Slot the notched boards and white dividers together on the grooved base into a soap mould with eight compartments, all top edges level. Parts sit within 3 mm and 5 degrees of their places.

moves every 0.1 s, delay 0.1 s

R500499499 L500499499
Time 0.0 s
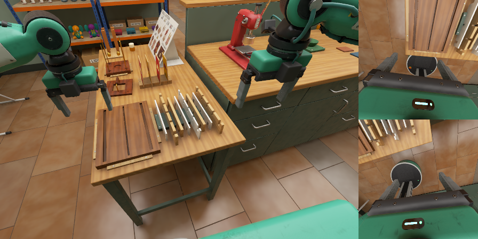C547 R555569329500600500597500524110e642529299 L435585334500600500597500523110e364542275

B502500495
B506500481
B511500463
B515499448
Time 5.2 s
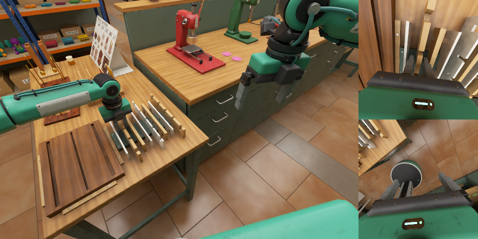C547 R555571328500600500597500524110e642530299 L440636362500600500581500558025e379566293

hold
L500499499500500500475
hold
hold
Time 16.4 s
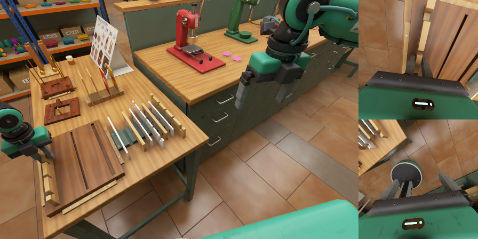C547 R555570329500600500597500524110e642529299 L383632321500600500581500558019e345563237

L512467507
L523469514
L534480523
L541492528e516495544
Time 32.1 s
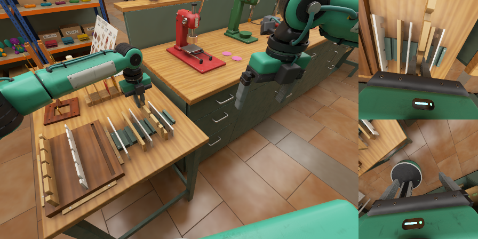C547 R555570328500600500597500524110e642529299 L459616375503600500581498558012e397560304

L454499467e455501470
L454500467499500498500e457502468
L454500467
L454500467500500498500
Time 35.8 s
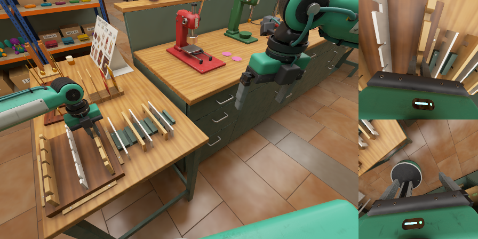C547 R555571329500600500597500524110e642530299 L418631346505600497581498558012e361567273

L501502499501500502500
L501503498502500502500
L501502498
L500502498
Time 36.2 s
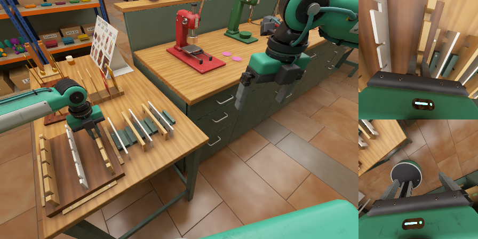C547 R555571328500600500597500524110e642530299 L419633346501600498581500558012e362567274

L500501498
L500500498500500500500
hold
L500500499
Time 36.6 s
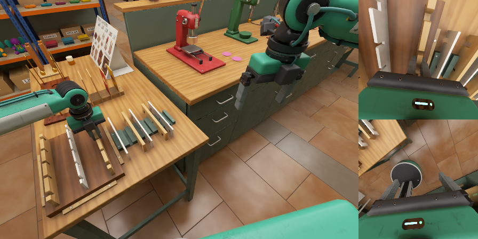C547 R555571329500600500597500524110e642530299 L419633346500600500581500558012e362568274

hold
L500500499500500500513
hold
hold
hold
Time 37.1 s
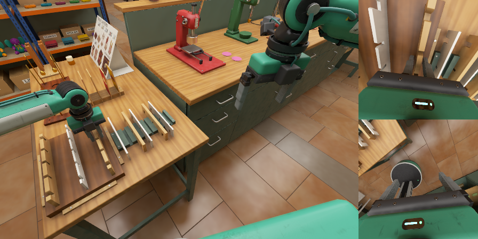C547 R555571329500600500597500524110e642530299 L419634346500600500581500558025e362568274

L500498499
L500497499
L500490499
L500478499
L508469500e502485504
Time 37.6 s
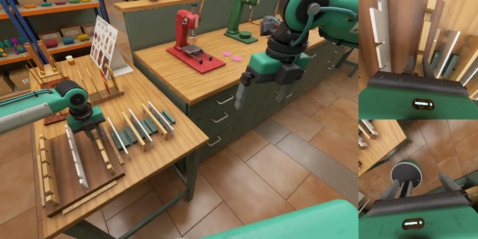C547 R555571329500600500597500524110e642530299 L419632346500600500581500558025e362567273

L521466500e509483513
L536474501e517487522
L548487502
L554495503
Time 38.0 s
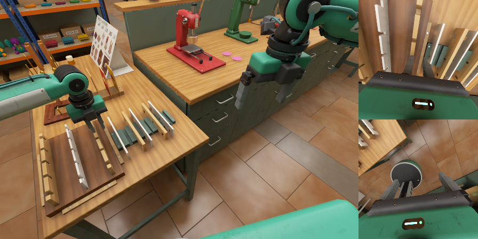C547 R555570329500600500597500524110e642529299 L429618347500600500581500558025e367560281

L556500503
L554504503
L551511502e533506527
L537522501e524510518
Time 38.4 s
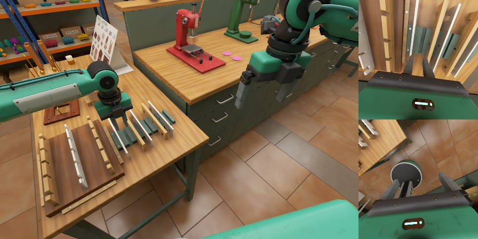C547 R555570328500600500597500524110e642529299 L450619349500600499581500558025e377561291

L518535500e514519509
L503540499e505522502
L498531499e502516500
L498519499
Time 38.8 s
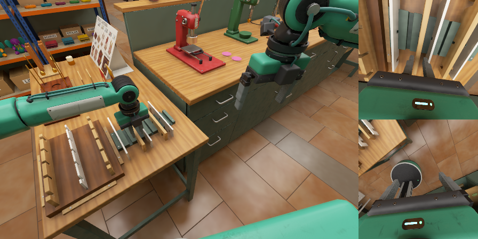C547 R555571328500600500597500524110e642529299 L459632349500600499581500558025e384568296

L500509498
L500502499
hold
hold
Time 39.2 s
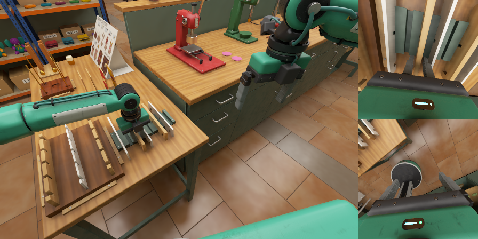C547 R555570328500600500597500524110e642529299 L459638350500600500581500558025e384570296

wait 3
L498499498
hold
L499499499
hold
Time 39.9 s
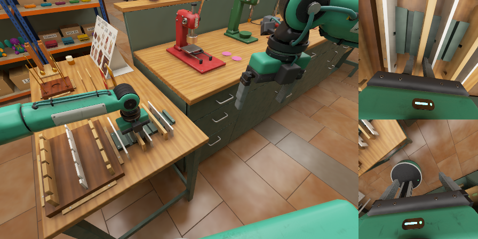C547 R555570328500600500597500524110e642529299 L459638349500600500581500558025e384570296

hold
L499499499501500500475
hold
hold
hold
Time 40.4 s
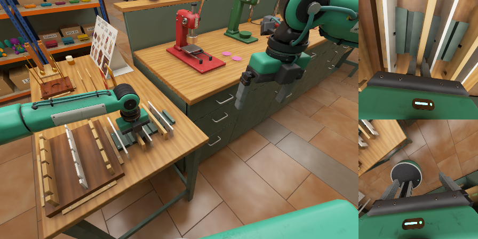C547 R555570328500600500597500524110e642529299 L459638349500600500581500558012e384570296

L500497499
L500488499
L500476499
L499463499500502500500
L498455498500504500500
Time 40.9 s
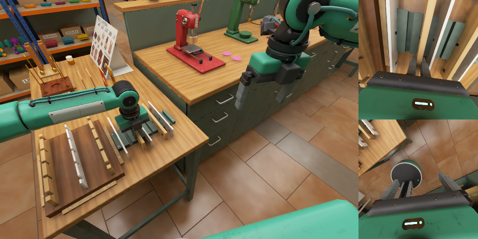C547 R555570328500600500597500524110e642529299 L459631349500600500581500558012e384566296

L490460498500510500500e493479496
L480471498500515500500
L470483498500518500500
L465492498500519500500
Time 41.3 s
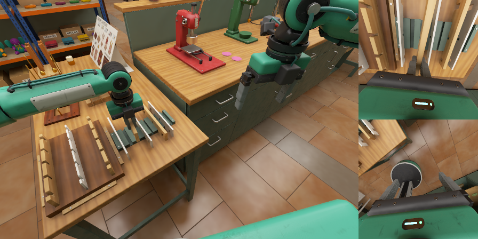C547 R555571328500600500597500524110e642530299 L455618349500600500588499547012e380561294

L462497498500519500500
L462499498500518501500
L463499498500518501500
L463499498500519501500e482499482
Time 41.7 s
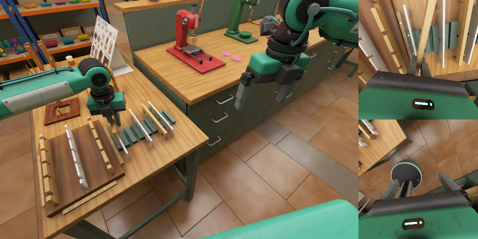C547 R555571328500600500597500524110e642530299 L439616348501600500598500518012e370560284

L462499497500519500500e483496480
L462499497500518500500
L462499498500519500500
L463499498500519501500
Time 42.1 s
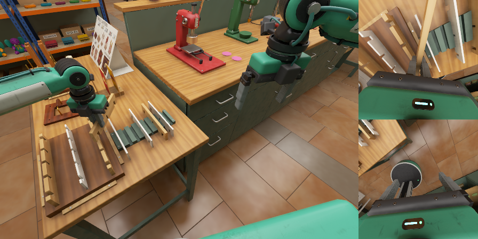C547 R555570328500600500597500524110e642530299 L425616348501600500600499494012e364559277

L463499498500519501500
L464499497500518500500
L463499497500518500500
L463499498500519500500
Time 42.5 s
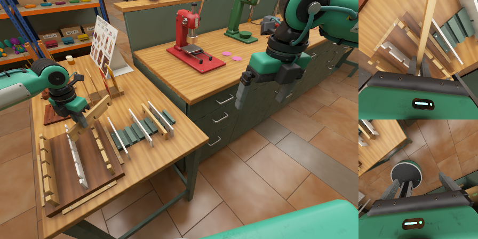C547 R555570329500600500597500524110e642529299 L409616347500600499594499467012e358560269

L463499498500519500500
L463499498501519500500e491499486
L463498498501519501500e492498486
L464498498500518501500e495498488
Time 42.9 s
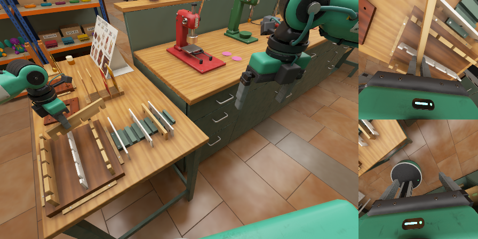C547 R555570329500600500597500524110e643529299 L392616346501600500580499440012e353560260

L466499497500517500500e495499490
L469500498500516500500
L477501498500512500500
L484502498500508500500
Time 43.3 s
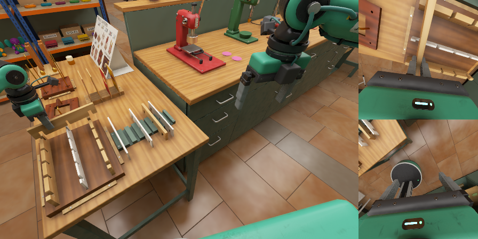C547 R555570329500600500597500524110e643529299 L378616345500600499563499422012e351560256

L492503499501505500500
L498504499
L501503499
L501502499
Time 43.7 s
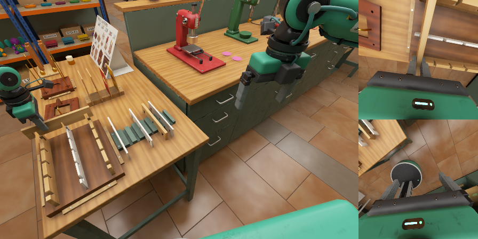C547 R555570329500600500597500524110e643529299 L375618345500600500558500419012e351560255

L500500499500500500500
hold
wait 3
L501498500
L502498500
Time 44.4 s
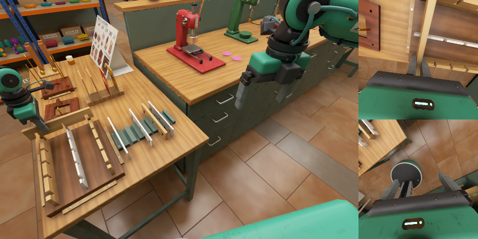C547 R555570329500600500597500524110e643529299 L375619345500600500558500419012e351561255

hold
L501499499
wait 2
L501500499
L502502499
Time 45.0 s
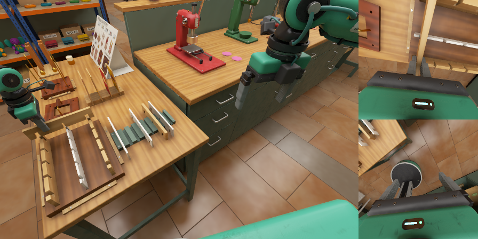C547 R555570329500600500597500524110e643529299 L376618345500600500558500419012e351561255

L502504499500500499500
L501504499
L500504499
L500505499
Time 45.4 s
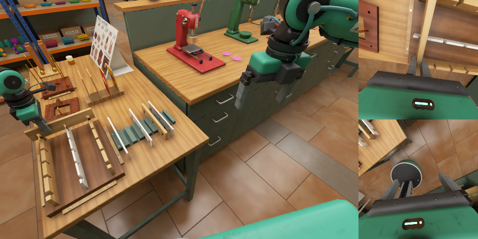C547 R555570329500600500597500524110e643529299 L376620345501600500558499419012e351561256

L500505499
L500505499
L500504499
L501504499
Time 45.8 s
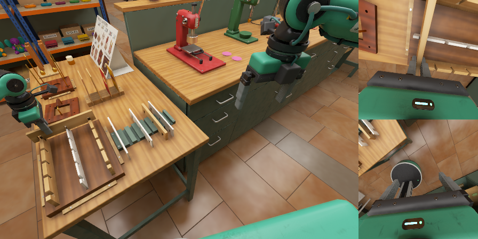C547 R555570329500600500597500524110e643529299 L376623345501600500558499419012e351563256

L501504499
L501505499
L500505499
L500505499
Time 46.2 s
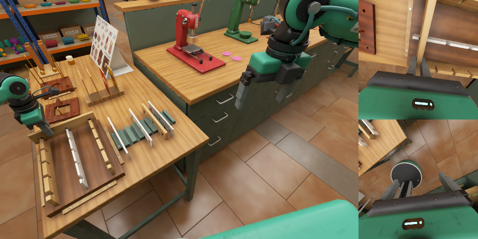C547 R555570329500600500597500524110e643529299 L376625345501600500558499419012e351563256

L500504499
L501504499
L501504499
L500505499
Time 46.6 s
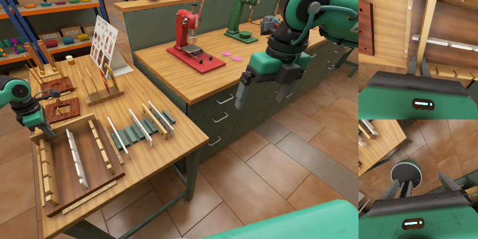C547 R555570329500600500597500524110e643529299 L376628345501600500558499419012e351564256

L500504499
L500504499
L501505499
L501505499
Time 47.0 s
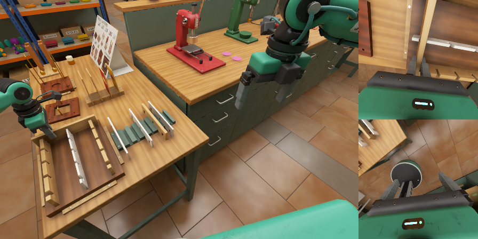C547 R555570329500600500597500524110e643529299 L376630345501600500558499419012e351565256

L500505499
L500504499e501500502
L500503499e501499502
Le501500502
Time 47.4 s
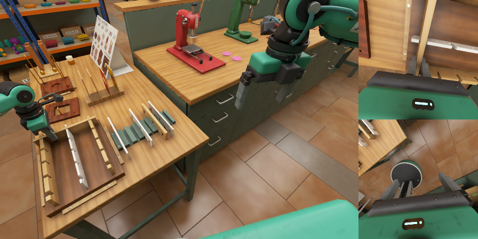C547 R555570329500600500597500524110e643529299 L376633345501600500558499419012e352566256

hold
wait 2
L500500499500500501513
hold
hold
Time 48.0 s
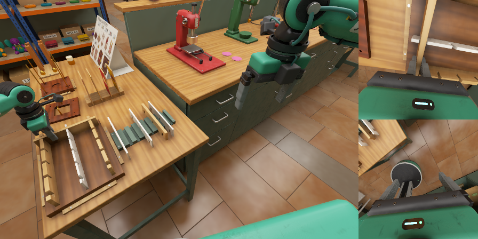C547 R555570329500600500597500524110e642530299 L376633345501600500558499419018e351566256

hold
L501498499
L501497499
L501489499
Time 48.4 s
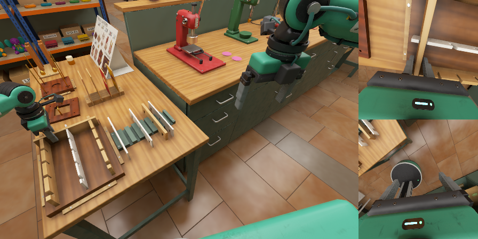C547 R555570329500600500597500524110e642529299 L376633345500600500558500419025e352566256

L500477499
L506469500500496500500
L518468502500489500500
L531474505500484500500e507490515
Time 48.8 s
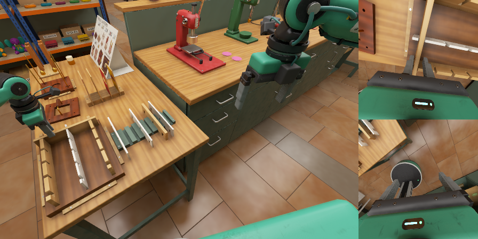C547 R555570329500600500597500524110e643529299 L379622346500600500564500423025e352563257

L541486507500481500500e511493522
L547495507500480500500e513497524
L549499507500481500500e515500526
L548499507500481499500e516501526
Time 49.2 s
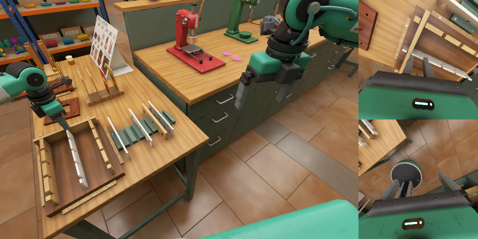C547 R555570329500600500597500524110e642530299 L395619349500600500580500441025e355561263

L547499507500480499500e518502527
L548499507500480500500e520502528
L548499507500481500500e522501529
L548500507501481500500e524501529
